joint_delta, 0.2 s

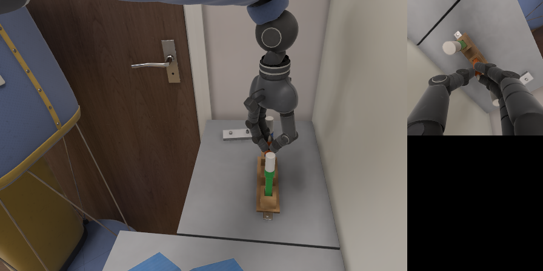R joints 112 10 -111 92 -72 20 25, 773 87 141, 1 -1 -100, -83 55 -1, 0, tips 0 -11 176, 15 7 176, -15 17 179. Torso joints 611. Camera 821 -468 590, -29 74 -60, 95 30 -9

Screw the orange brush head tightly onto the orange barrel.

R478509530499471480742499t500508497i500498499m500489496
